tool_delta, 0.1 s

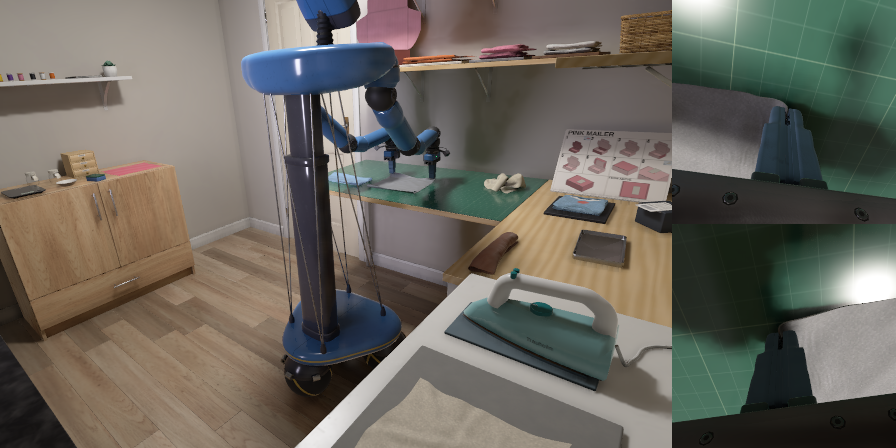R 483 546 2066, 3 100 4, -62 5 -78, 2. L 289 545 2212, 3 100 4, 62 -5 78, 2. Base. Camera 1380, -2 36 93, 100 6 0

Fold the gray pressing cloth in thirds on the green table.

R500506488505500500498 L500494488495500500501 B500500500
